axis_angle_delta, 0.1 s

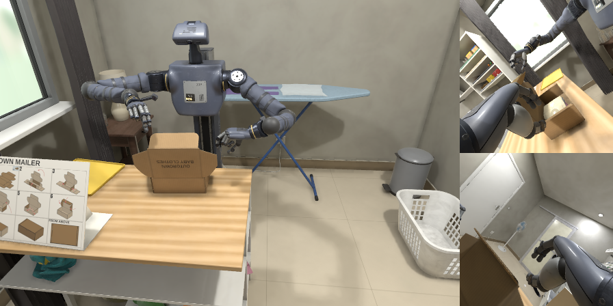R 572 -94 306, 58 37 -72, 58 43 69, 32, tips 15 23 125, 23 70 125, 6 70 125, -10 40 66, -22 39 59. L 504 208 181, 3 -53 -85, -3 85 -53, 31, tips 15 -24 125, 23 -70 126, 6 -70 125, -10 -40 66, -22 -39 59. Base. Camera 1597 385 745, -87 -12 -47, -12 99 -3

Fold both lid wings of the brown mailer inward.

right position: 0.5 -1.6 -0.3; rotation: -0.16 0.30 0.94 8.5; gripper: 3.2; thumb: 0.0 0.0 0.0; index: 0.0 0.0 0.0; middle: 0.0 0.0 0.0; ring: 0.0 0.0 0.0; little: 0.0 0.0 0.0
left position: 0.8 1.7 1.1; rotation: 0.10 -0.77 -0.64 3.9; gripper: 3.2; thumb: 0.0 0.0 0.0; index: 0.0 0.0 0.0; middle: 0.0 0.0 0.1; ring: 0.0 0.0 -0.1; little: 0.0 0.0 0.0
base: 0.0 0.0 0.0
